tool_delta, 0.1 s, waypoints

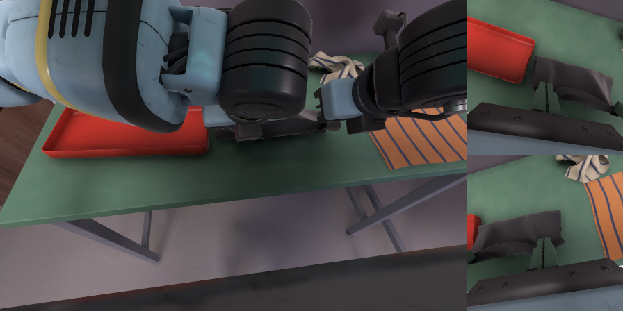R 171 277 274, -6 85 52, 99 0 12, 2. L 7 275 260, -8 85 53, 99 1 14, 2. Base. Head -7 56. Camera 377, 0 83 56, 100 0 0

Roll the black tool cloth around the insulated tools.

R466500515500489500498 L466499515500489500498 B500500500 E502499
